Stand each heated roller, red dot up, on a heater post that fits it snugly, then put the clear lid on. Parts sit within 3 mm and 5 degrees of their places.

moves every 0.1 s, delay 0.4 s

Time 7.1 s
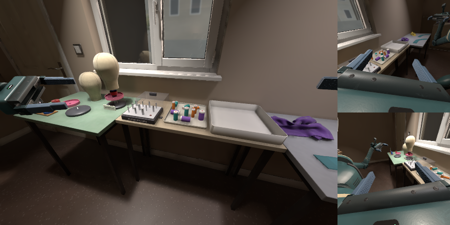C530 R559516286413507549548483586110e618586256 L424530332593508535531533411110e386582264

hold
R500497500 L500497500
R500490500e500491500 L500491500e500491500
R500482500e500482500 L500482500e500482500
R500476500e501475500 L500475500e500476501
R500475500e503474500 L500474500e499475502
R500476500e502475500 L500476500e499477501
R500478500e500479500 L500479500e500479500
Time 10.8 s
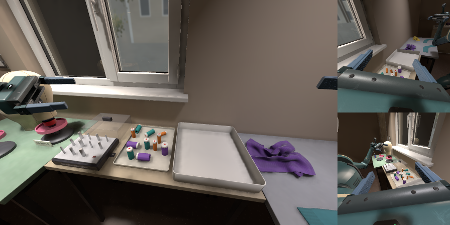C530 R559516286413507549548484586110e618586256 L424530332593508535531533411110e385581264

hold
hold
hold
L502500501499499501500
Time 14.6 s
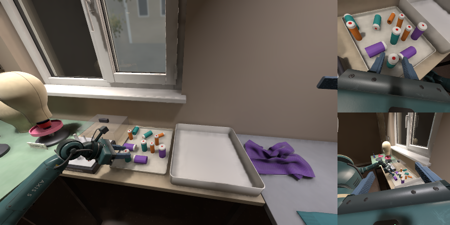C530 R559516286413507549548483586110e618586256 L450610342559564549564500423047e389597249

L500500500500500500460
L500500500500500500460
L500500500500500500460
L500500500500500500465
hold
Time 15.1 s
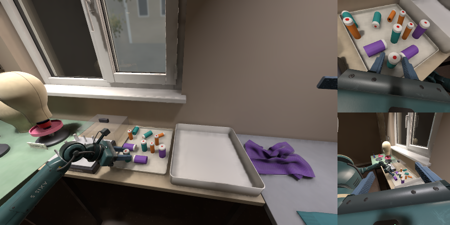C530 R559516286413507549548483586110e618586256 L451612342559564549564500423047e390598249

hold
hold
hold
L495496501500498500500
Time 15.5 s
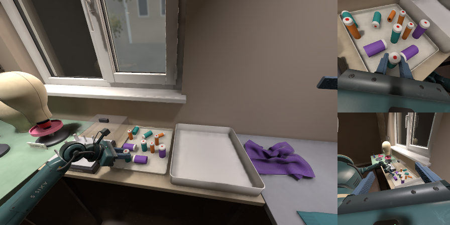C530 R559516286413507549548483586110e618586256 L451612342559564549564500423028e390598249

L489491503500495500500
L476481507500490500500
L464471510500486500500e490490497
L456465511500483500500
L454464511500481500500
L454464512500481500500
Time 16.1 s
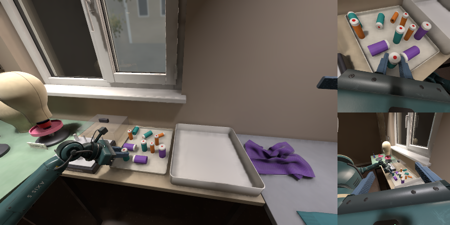C530 R559516286413507549548483586110e618586256 L448609343557564552567500426028e389597249

L454465512500481500500
L452468512500481500500
L452474511500481500500
L453484510500481500500
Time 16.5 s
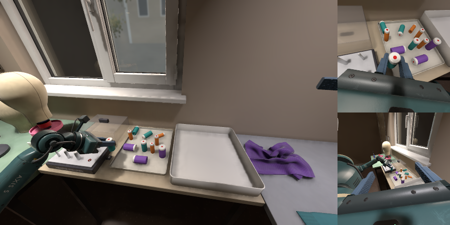C530 R559516286413507549548483586110e618586256 L430596348542564564584500445028e384592248

L457493510500482500500e497497500
L468499507500487500500
L482500504500493500500
L492500502
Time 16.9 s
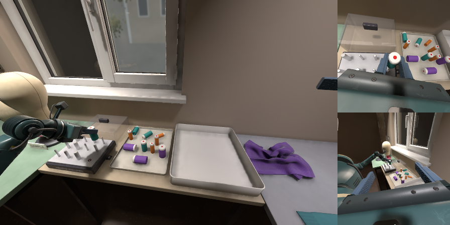C530 R559516286413507549548483586110e618586256 L410583353524564573595500469028e380585250

L498500501500499500500
L500500500
hold
hold
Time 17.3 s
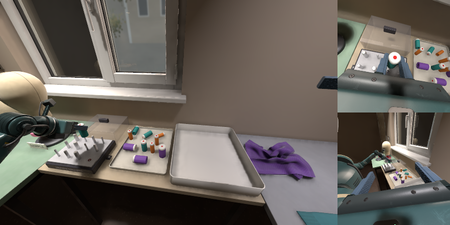C530 R559516286413507549548483586110e618586256 L398582355512564576599500485028e379584250

hold
L501501506
L502503513
L503506519
L502509520
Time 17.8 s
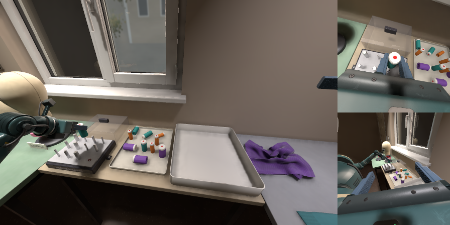C530 R559516286413507549548483586110e618586256 L398582355511564576599499486028e379584250

L502514515501500501500
L501516508
L501517503
L500516501
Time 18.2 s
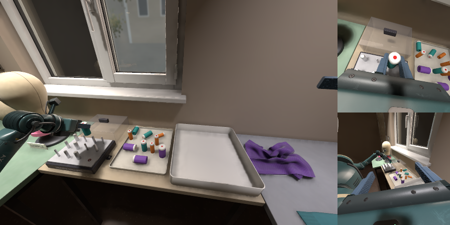C530 R559516286413507549548483586110e618586256 L399584361512565575599499485028e381584254

L500517500
L500519500
L500522500
L500526500
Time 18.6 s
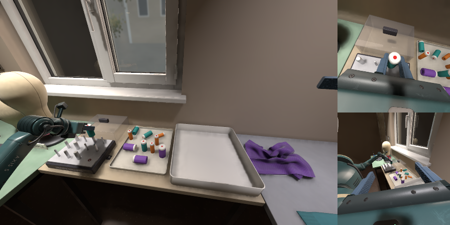C530 R559516286413507549548483586110e618586256 L399590364511564576599501485028e383586255

L500525501
L500522502
L500516502
L500511502
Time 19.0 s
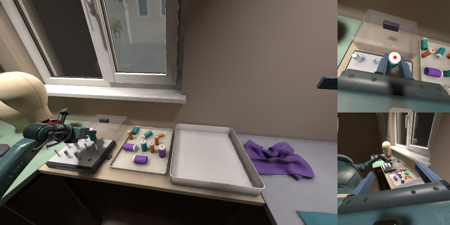C529 R559516286413507549548483586110e618586256 L399598364511563577599501486028e384589253

L500508501
L500505500498500500510
L500503500498500500507
L500497500
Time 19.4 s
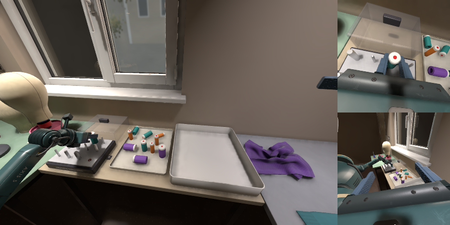C529 R559516286413507549548483586110e618586257 L399602365511563577599500485028e385591252

hold
hold
hold
hold
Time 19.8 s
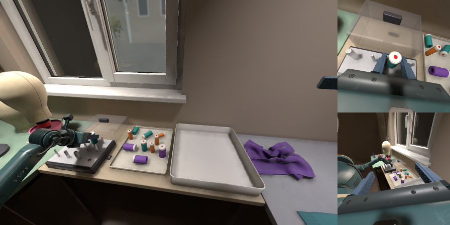C530 R559516286413507549548483586110e618586256 L399603364511564576599500485035e385591252

hold
L500495500
L500488500
L500474500499499499500e499493509
L500465500497497497500e499490514
L501469499494494494500e501489518
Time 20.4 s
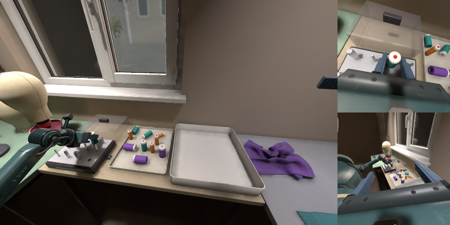C530 R559516286413507549548483586110e618586256 L399603364511564576599500485035e385591252

L502481498491492492510
L507492496489490490500
L512499494489489490500
L517502492489489490500
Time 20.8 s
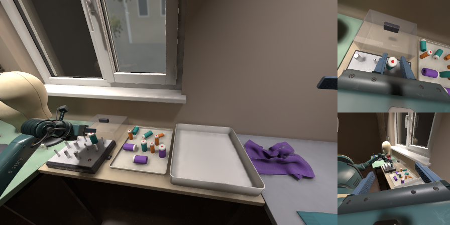C530 R559516286413507549548483586110e618586256 L399592364511566574599497488035e384588255

L520502491488489490500
L521502491488489489500
L522501491489489489500
L522502490489489489500
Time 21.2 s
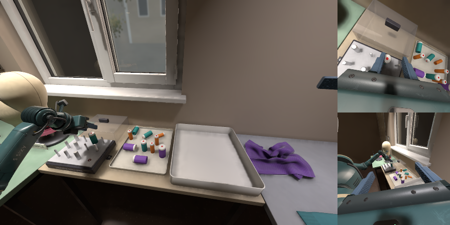C530 R559516286413507549548483586110e618586256 L403589362510575565598483504045e386585262

L522501490489489490500
L522501490488489490500
L522501490488489489500
L522501491488489489500e505495509
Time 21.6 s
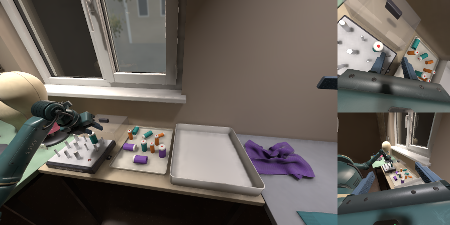C530 R559516286413507549548483586110e618586256 L411589358513583554593470524045e390585267

L522501491489489489500e500492507
L521501490489489490500e499492505
L522502490488489490500e500494505
L523504491488489489500e500495504
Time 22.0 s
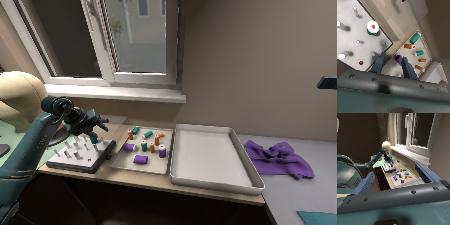C530 R559516286413507549548483586110e618586256 L421590354518589542582463544045e395585272

L523508491489489489500e500498502
L523511491489489489500e500500499
L523513491489489489500e500501499
L522514491489490489500e500503498
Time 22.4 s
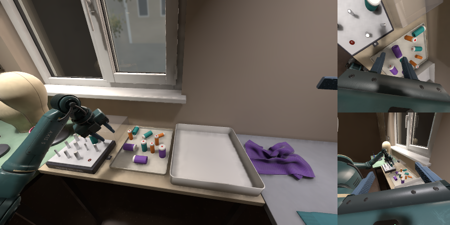C530 R559516286413507549548483586110e618586256 L430591350525592530568461562045e395582275

L522514490489490489500e503507498
L523513491488489489500
L524513491488489490500
L523513492489489490500
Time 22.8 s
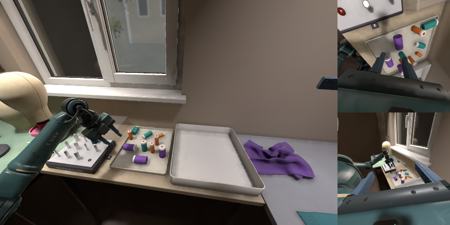C530 R559516286413507549548483586110e618586256 L439595346535591520550463578045e395582275

L522512491489489489500
L521512492489489490500
L520511493490490491500
L515508495493493493500
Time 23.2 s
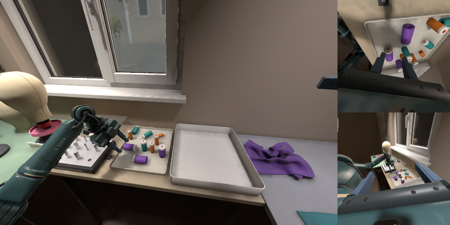C530 R559516286413507549548483586110e618586256 L449601342546588512532471590045e397586274

L509504497496496496500
L503502499
hold
hold
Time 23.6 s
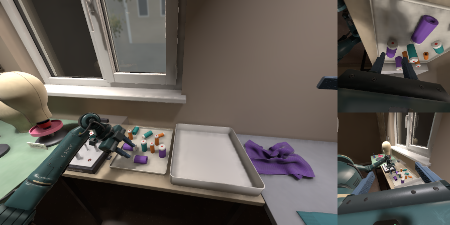C530 R559516286413507549548483586110e618586256 L457606339557582507514482597045e401591272

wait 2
L501502500
L502506500
L503514500
L505521500
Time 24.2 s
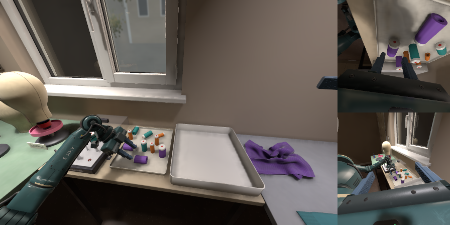C530 R559516286413507549548483586110e618586256 L459606339558581506512484598045e402593271

L506524500
L506523500
L504517500
L503509501
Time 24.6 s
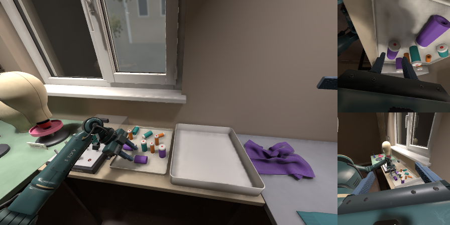C530 R559516286413507549548483586110e618586256 L460610339558581506512484598045e403594271

hold
hold
L499500500500500500460
L499500500500500499460
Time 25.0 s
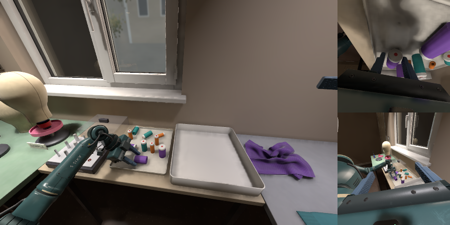C530 R559516286413507549548483586110e618586256 L462618339558581506512484598045e404597269

L500500500500500499460
L500501499500500500464
hold
hold
L497496500502501501500
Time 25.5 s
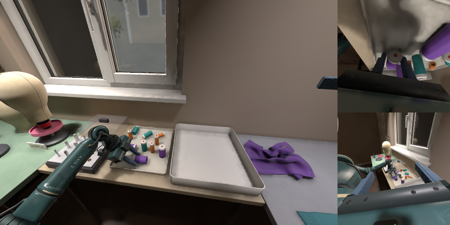C530 R559516286413507549548483586110e618586256 L462619339559581506512484598036e404597269

L492490502504502502500
L484479504509505504500
L477470506513507505500e487489501
L473463507516508506500
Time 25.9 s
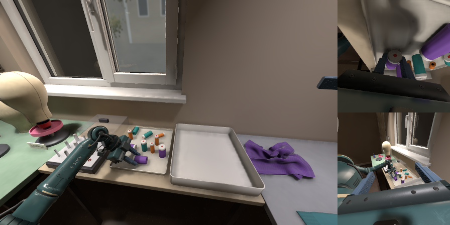C530 R559516286413507549548483586110e618586256 L462619339559581507512483598035e404597268

L472462507517509507500
L472462506517509507500
L472462506516509506500
L472462507516510506500
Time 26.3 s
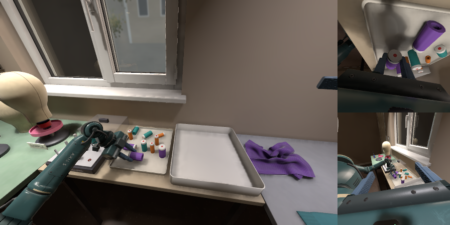C530 R559516286413507549548483586110e618586256 L456611340555582513519473594035e400594268

L472464507516511506500
L472473506516511506500
L471484506516510507500
L471492506515511507500
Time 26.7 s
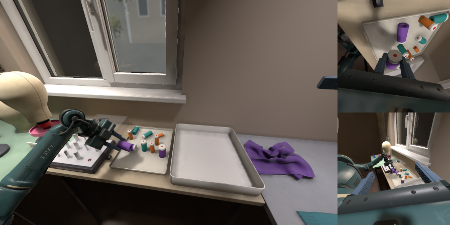C530 R559516286413507549548483586110e618586256 L444595343550583526534454582035e393587268

L471497506515511507500
L472499506514511507500
L471500506514511508500e493500489
L471499506514512509500
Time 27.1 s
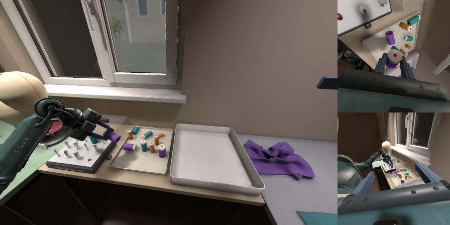C530 R559516286413507549548483586110e618586256 L432584346547580537550441563035e387582266

L471500506513512509500
L472500506513512510500
L471500506513511510500
L471500505512511511500
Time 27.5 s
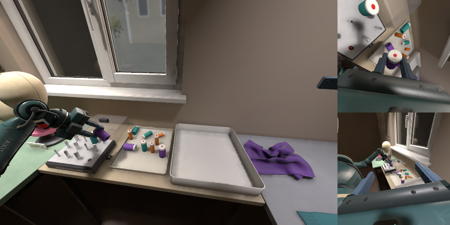C530 R559516286413507549548483586110e618586256 L421583348546576546565436541035e382580261

L471500505512510511500
L472499506512510511500
L471499506512510512500
L471499505512510513500
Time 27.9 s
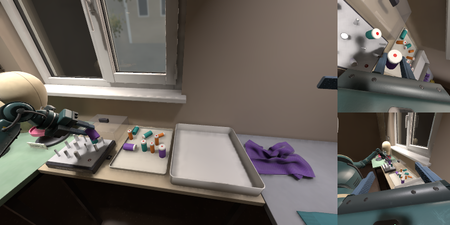C530 R559516286413507549548483586110e618586256 L409583351544573552579440517035e380579257

L471499505512509513500
L471499506512509512500
L471499506513508512500
L471499506513508513500
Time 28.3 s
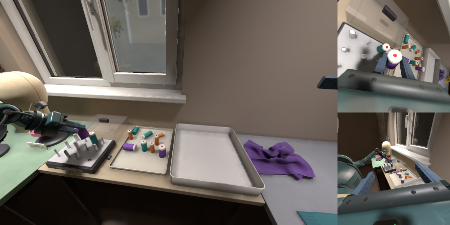C530 R559516286413507549548483586110e618586256 L396583353541571558588453495035e377577254

L471499506513507514500
L471499506513507513500e501502498
L474499505513506511500
L481500504509505508500
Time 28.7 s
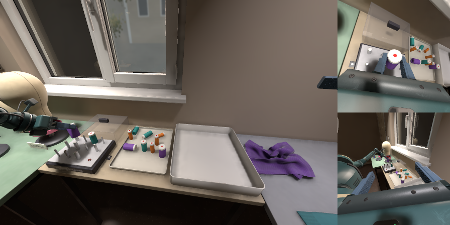C530 R559516286413507549548483586110e618586256 L384582356537566565593471476035e376576252

L489499502505503505500
L496499501
L499500500501500501500
L500500500
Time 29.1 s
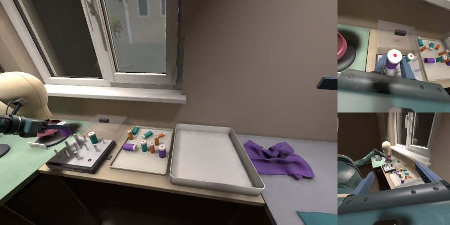C530 R559516286413507549548483586110e618586256 L373582358533560573593494463035e376577251

hold
hold
hold
L502501506
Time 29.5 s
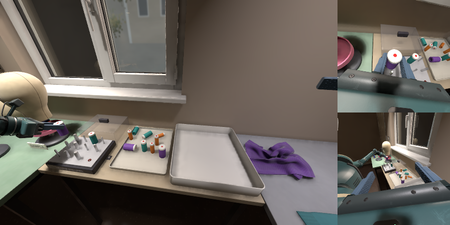C530 R559516286413507549548483586110e618586256 L370582359532558575592500461035e376577251

L504503512
L507506517
L508509518
L506512514
L503516508
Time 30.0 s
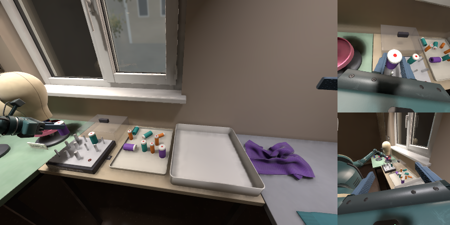C530 R559516286413507549548483586110e618586256 L370582360532558575592500461035e376577252

L501516503
L500516501
L500516500
L500519500
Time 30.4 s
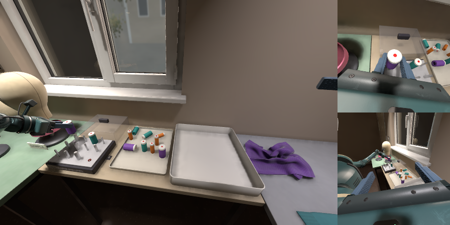C530 R559516286413507549548483586110e618586256 L373586366532558575592500461035e379577257

L500522500
L500526501
L501525501499500501500
L501522501
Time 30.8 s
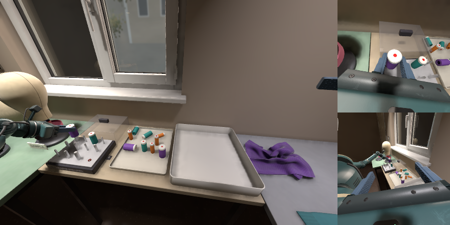C530 R559516286413507549548483586110e618586256 L373593367532557576592500461035e380580257

L501516502
L501510502
L500508501
L500504500499500500510
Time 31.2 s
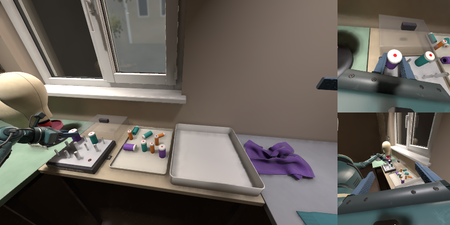C529 R559516286413507549548483586110e618587256 L373601367532557576592501461035e381583257

L500503500499500500507
L500502500
L500498500500500501500
hold
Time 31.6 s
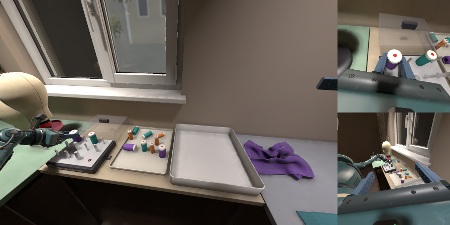C529 R559516286413507549548483586110e617587256 L373602367532557576592500461035e382583257

hold
hold
hold
hold
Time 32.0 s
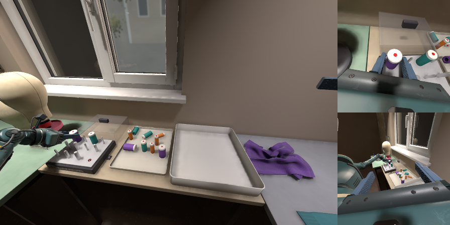C530 R559516286413507549548483586110e618586256 L373602367532558575592501461042e382583256

L500495500
L500489500
L500476500e498495503
L501467500
L508469501
L517479503499500500497
L531490505499500500497
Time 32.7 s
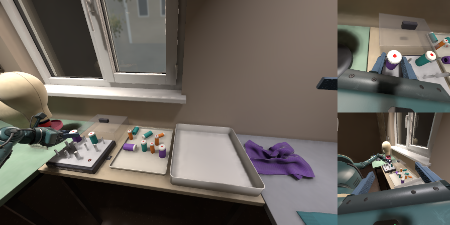C530 R559516286413507549548483586110e618586256 L373600367532558575592501461042e381582256

L543497507499500501500
L551501507498500501500
L552501508498500500500
L552500508498500500500e513509512
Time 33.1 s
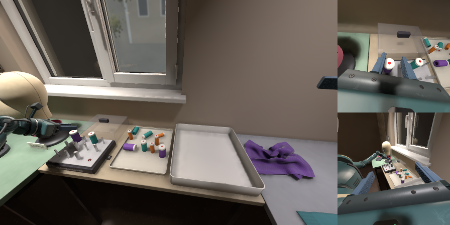C530 R559516286413507549548483586110e618586256 L376589367531558575592501461039e380579258

L552502508
L552505507499500500500
L551509507498500501500
L550513507
